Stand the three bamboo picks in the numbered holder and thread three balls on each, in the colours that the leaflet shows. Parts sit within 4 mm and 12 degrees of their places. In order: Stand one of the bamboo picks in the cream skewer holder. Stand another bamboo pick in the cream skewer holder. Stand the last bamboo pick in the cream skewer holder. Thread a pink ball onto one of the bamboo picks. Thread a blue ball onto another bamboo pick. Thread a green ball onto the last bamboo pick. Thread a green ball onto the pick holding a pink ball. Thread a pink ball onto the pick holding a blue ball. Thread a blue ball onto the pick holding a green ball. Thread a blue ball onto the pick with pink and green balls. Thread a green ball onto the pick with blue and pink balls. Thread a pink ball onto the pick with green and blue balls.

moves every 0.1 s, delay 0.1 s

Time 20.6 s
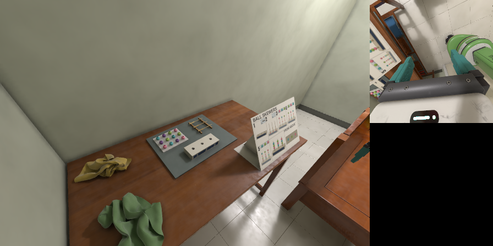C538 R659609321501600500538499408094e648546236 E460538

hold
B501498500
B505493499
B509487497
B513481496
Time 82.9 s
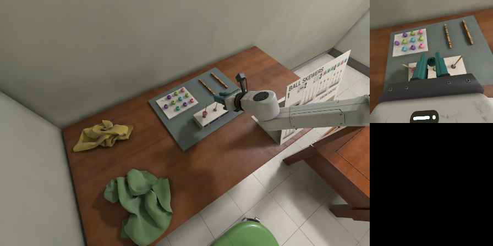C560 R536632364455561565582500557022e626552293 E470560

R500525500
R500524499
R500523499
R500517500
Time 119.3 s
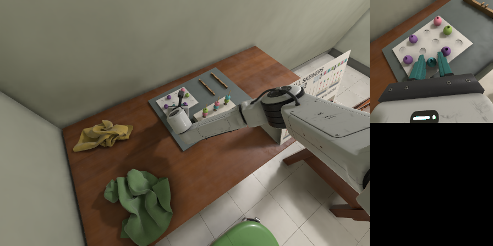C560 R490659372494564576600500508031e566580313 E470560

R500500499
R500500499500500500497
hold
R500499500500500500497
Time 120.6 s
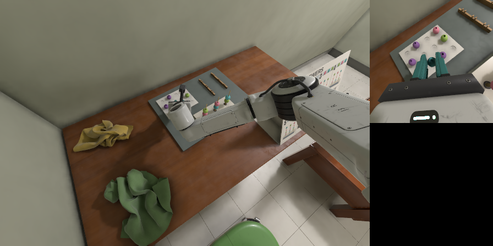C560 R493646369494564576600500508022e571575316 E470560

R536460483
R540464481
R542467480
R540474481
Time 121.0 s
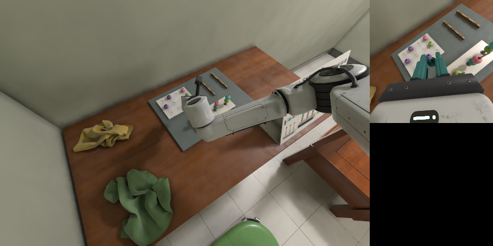C560 R508629362494564576600500508022e589565315 E470560

R535481483
R527489488
R518495492
R509499496
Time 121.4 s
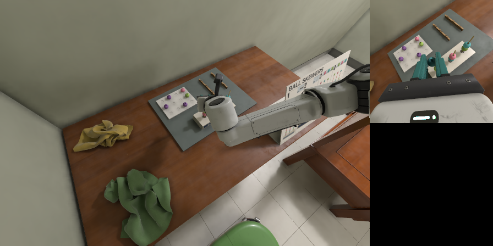C560 R521622356494564576600500508022e604559310 E470560

hold
hold
hold
R500503499
R500506499
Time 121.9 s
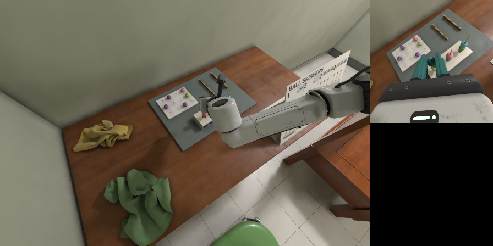C560 R523622355494564576600500508022e606558309 E470560

R500509499
R501510500
R501512500
R500514500
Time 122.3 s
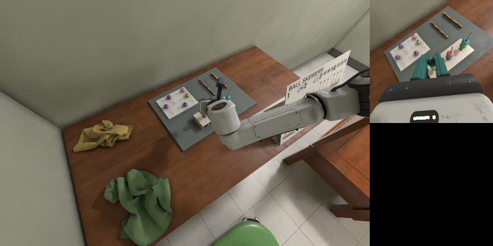C560 R523627355494564576600500508022e606560308 E470560

R499516500
R500517500
R501513500
R500508499500499500512
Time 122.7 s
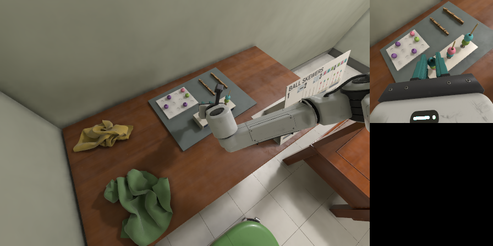C560 R523633355494564576600500508022e604564307 E470560

hold
R500501500500500500500
hold
hold
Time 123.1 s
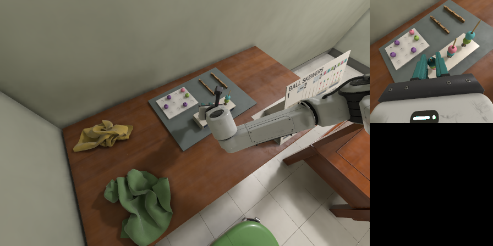C560 R523635355494564576600500508022e604565307 E470560

hold
hold
hold
hold
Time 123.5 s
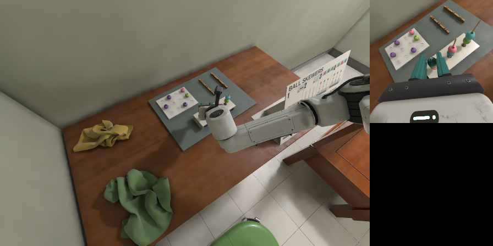C560 R523635355494564576600500508031e604565307 E470560

hold
hold
hold
R497488506500501500500
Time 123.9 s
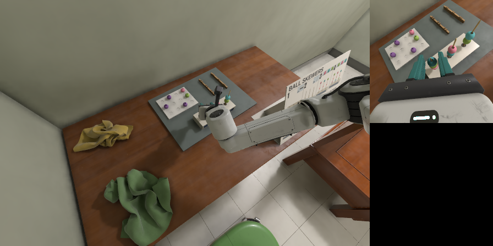C560 R523635355494564576600500508034e604565307 E470560

R492479515500502500500
R484481530501503500500
R477491543501505500500
R474502550501506500500
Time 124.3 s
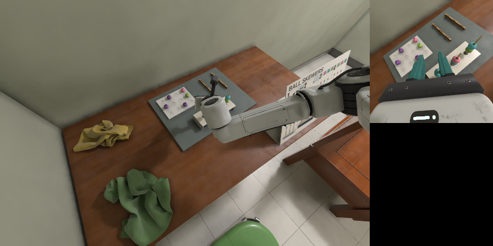C560 R518629364497564577600500505034e600562311 E470560

R473511549501506500500
R475521546502506500500
R478530541502506501500
R483537532501505501500
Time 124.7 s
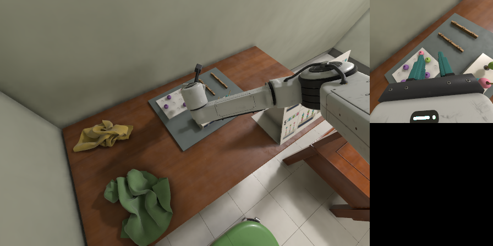C560 R507635385504562578600500495034e583565318 E470560

R488538523501503500500
R493533513501502500500
R496525507
R498514502
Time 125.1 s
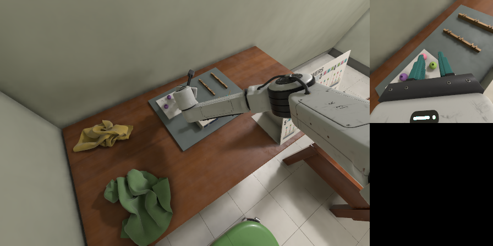C560 R503649393508562578600500490034e568573317 E470560

hold
hold
hold
hold
R500506500e496500501
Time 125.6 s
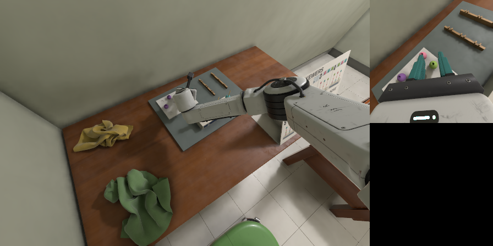C560 R502652394507561579600500490034e565575316 E470560

R500513500
R500515500
R501513500500500500497
R500510500
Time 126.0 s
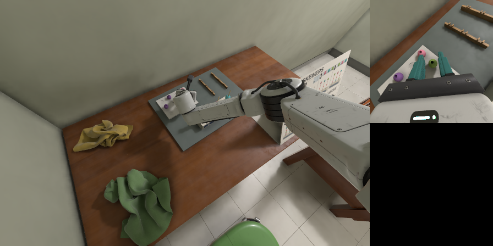C560 R502656394507562578600500490034e563577315 E470560

R500507500
R500503500
hold
R500500500500500500497
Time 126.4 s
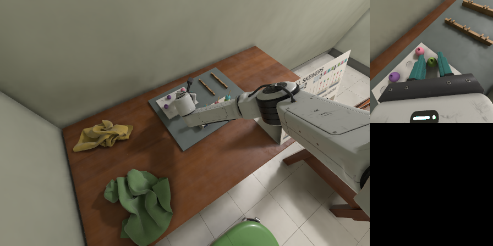C560 R502659394507561579600500490031e562578314 E470560

hold
R500500499500500500497
hold
R500499500500500500497
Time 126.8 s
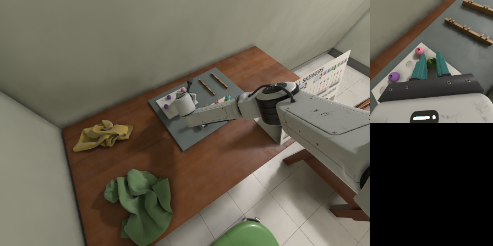C560 R502659394507561579600500490025e561579314 E470560

hold
hold
R501500500500500500497
hold
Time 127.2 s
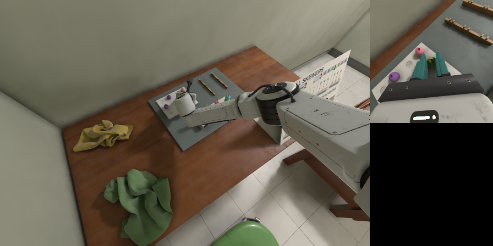C560 R502659394507561579600500490023e562578314 E470560

hold
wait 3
R500486499
R502471498
R508459494
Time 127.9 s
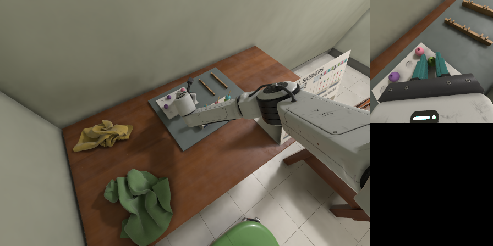C560 R502657394507561579600500490023e563578315 E470560

R515455488
R523456482500501500500e540477504
R529461477500502500500
R533466473500503500500
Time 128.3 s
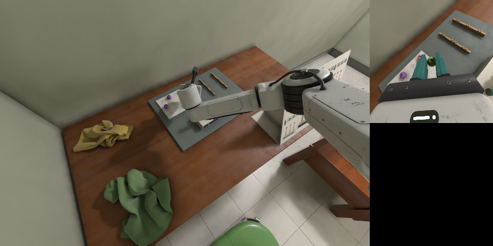C560 R508639389508561579600500490023e577569317 E470560

R536470471500504500500
R538475470500504500500
R538479469500504499500
R536484471500504499500
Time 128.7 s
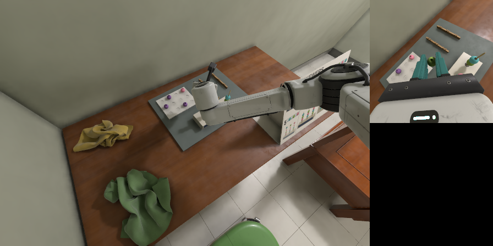C560 R523626377511561578599501486023e595563313 E470560

R531491474500503500500
R523498481
R515502488
R508503494
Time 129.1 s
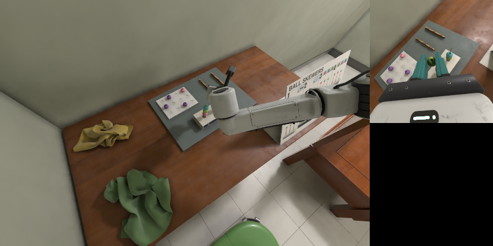C560 R536622366514561578598501482023e607561307 E470560

R503501498
hold
hold
hold
R499503499
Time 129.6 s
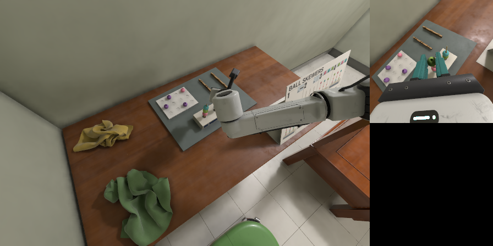C560 R538622365514561578598500482023e609561305 E470560

R499506499
R500509499
R500510500
R500512500
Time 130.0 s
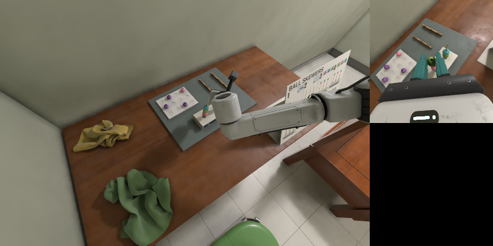C560 R538625365514561578598500482023e608562305 E470560

R500514500
R500516500
R500517499
R500513500
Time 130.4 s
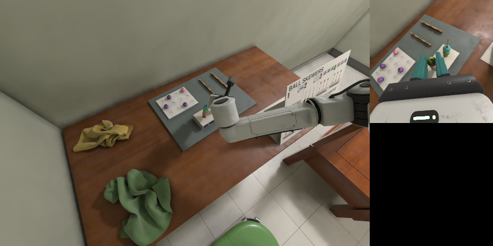C560 R538632365514561578598500482023e607565305 E470560

R500508500500500500512
hold
hold
hold
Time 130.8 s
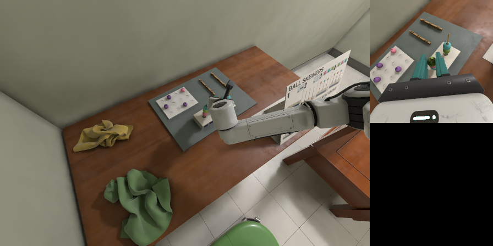C560 R538635365514561578598500482023e606567304 E470560

hold
hold
hold
hold
R497488502
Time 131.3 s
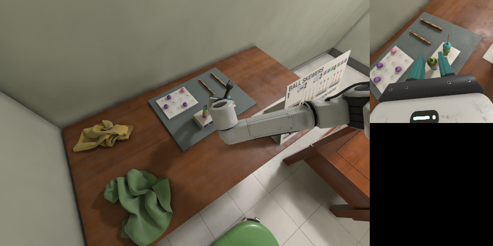C560 R538635365514561578598500482035e606567304 E470560

R493477505500501500500
R483475516
R472480526500502500500
R465489533500502500500
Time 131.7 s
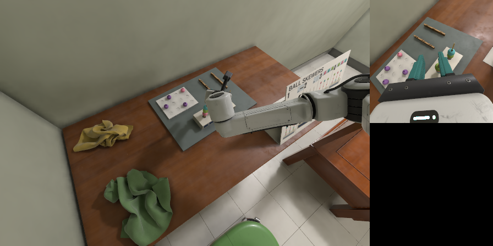C560 R533627370515561578598500481035e604564307 E470560

R463498534500502500500
R463506535501502500500
R462512534501502500500e452504517
R464517532501502500500
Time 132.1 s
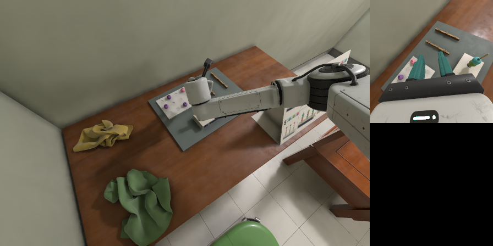C560 R517627384518561577597500477035e587565316 E470560

R466521531501502500500
R469528529500502500500
R472533525
R478534520501501500500
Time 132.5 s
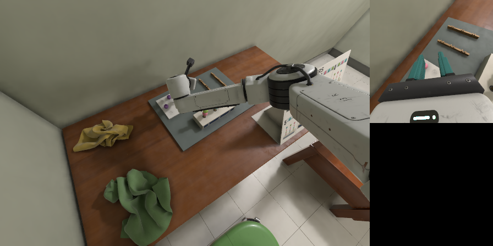C560 R503637397521561577597500474035e565569320 E470560

R484533515
R490528509
R495520505
R498511502
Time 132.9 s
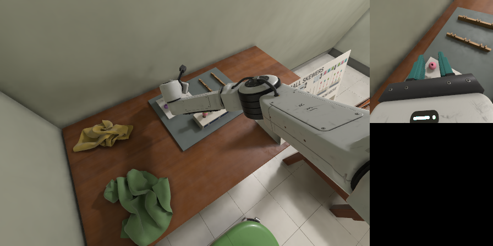C560 R497650403522560577596500473035e548575317 E470560

hold
hold
hold
R500507500
R500513501
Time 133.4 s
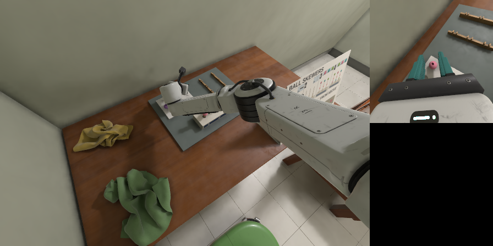C560 R496651403521560577596500473035e546576315 E470560

R500515500
R500513500500500500497
R500510499
R500507499
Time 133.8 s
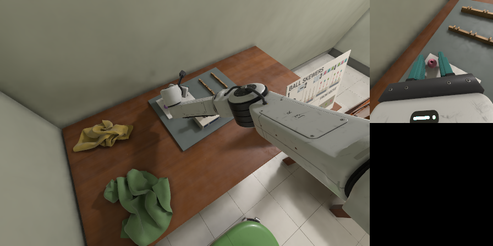C560 R496657403521560577596500473035e542579313 E470560

R500503500
hold
R500499500500500500497
hold
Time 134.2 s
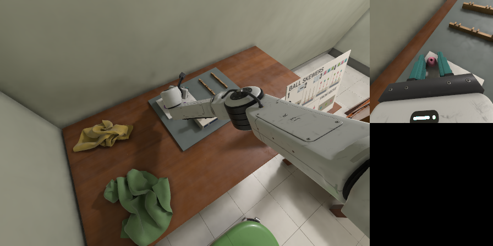C560 R496659403521560577596500473032e540580312 E470560

R500499500500500500497
hold
R500500500500500500497
hold
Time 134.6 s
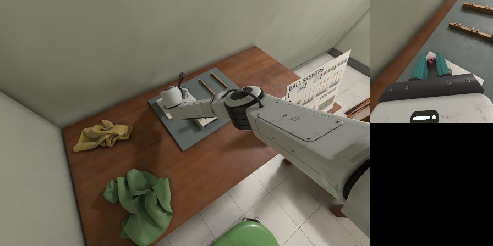C560 R496659403521560577596500473026e540580312 E470560

R500500500500500500497
hold
R501497500
R501486500
R504472499e524484514
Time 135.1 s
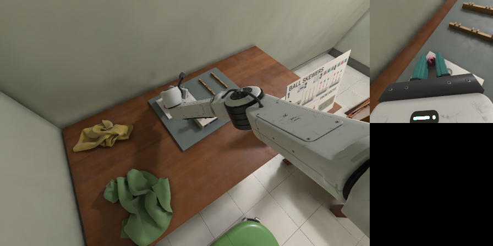C560 R496659403521560577596500473023e540580312 E470560

R515464493500499500500e543480517
R527462486e558480513
R537465481500498500500e564483507
R541469479500498500500
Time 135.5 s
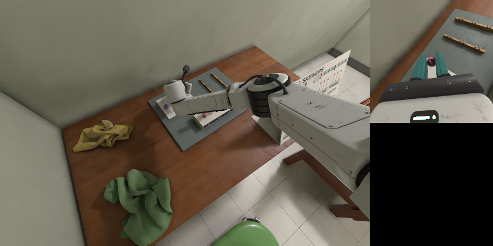C560 R502645400520560577597500475023e557573318 E470560

R544473478500498500500
R545475478500498500500
R546477478500498499500
R546479477500498499500
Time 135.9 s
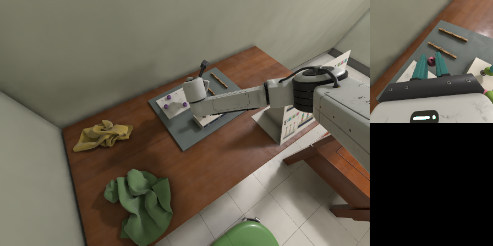C560 R520633391517560578598501478023e583567316 E470560

R547482476
R547484476500498500500
R543487478e543481479
R537491481e535484480
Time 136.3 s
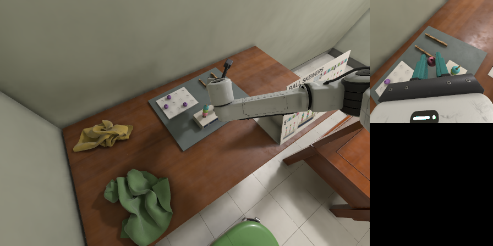C560 R539625381515560579598500481023e605561308 E470560

R528496486
R519499491
R509500496
R503500498
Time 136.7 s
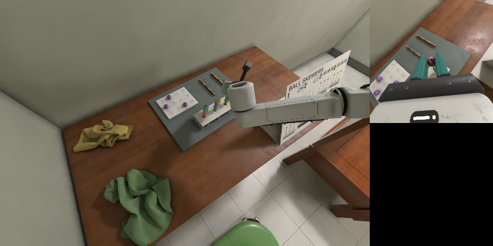C560 R551623375515560579598500481023e616557301 E470560

hold
hold
hold
R500502500
R500505501499499500500
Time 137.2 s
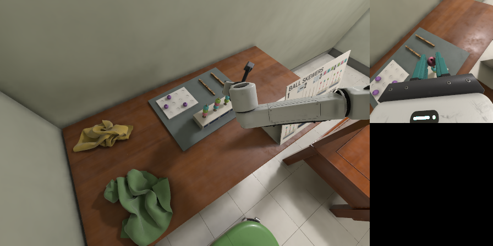C560 R552623375515560579598500481023e617556301 E470560

R500509500
R500510500
R500512500
R500514500
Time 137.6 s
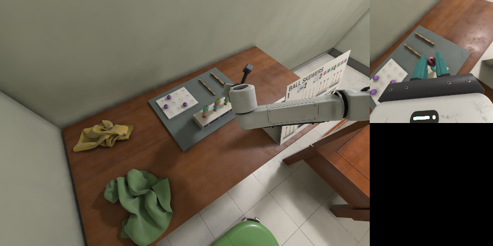C560 R552626375514560578598500482023e616558301 E470560

R500516500
R500517500
R500513499
R500508499500500500512
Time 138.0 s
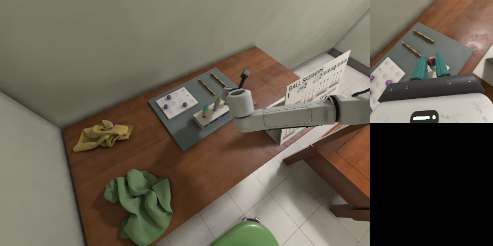C560 R552633375514560578598500482023e615562300 E470560

hold
R500501500
hold
hold
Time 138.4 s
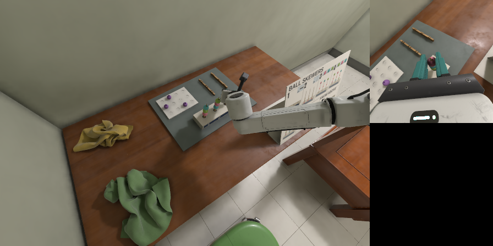C560 R552635375514560578598500482024e614563300 E470560

hold
hold
hold
R500489499
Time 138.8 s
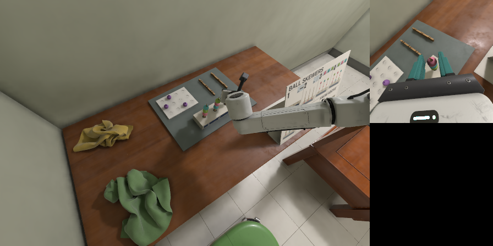C560 R552635375514561578598500482035e614563300 E470560

R499477496
R498467489
R497462481500500500525
R496462475
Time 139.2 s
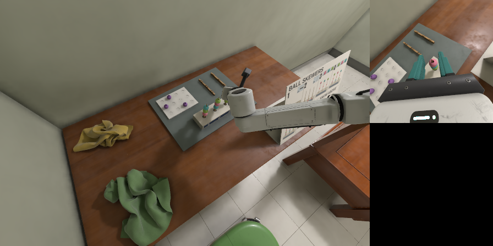C560 R552627373514561578598500482035e616559300 E470560

R495466471
R495474472
R495481475
R496490481
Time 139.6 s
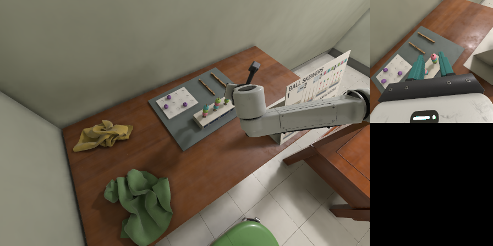C560 R550613361514561578598500482041e621553298 E470560

R498496487
R499499493
hold
hold
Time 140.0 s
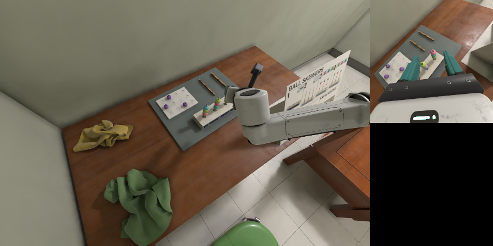C560 R549610355514560578598500482060e621553297 E470560

hold
hold
hold
hold
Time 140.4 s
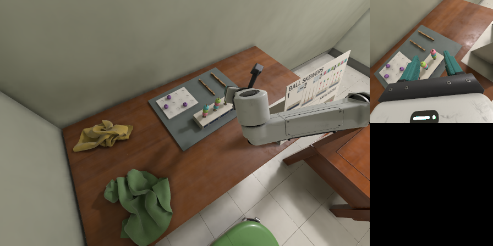C560 R549610355514560578598500482060e621553298 E470560

hold
hold
hold
